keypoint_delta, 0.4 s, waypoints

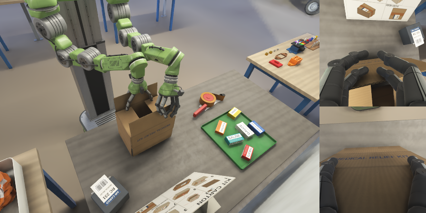R -70 709 681, 0 100 0, 85 0 53, 126, tips 19 -74 147, 18 74 147, -18 74 147, -18 -75 147. L 76 634 541, -4 88 -48, -87 -27 -42, 15, tips 19 15 146, 18 -16 146, -18 -16 146, -18 16 146. Base. Camera 910, 5 73 68, 100 -7 0

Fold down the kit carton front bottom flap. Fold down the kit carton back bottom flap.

R500503500499500500499500500i500499500m500499500r500506502 L485537525476511527482514533t500500500i500500500m500499500r500499501 B500500500
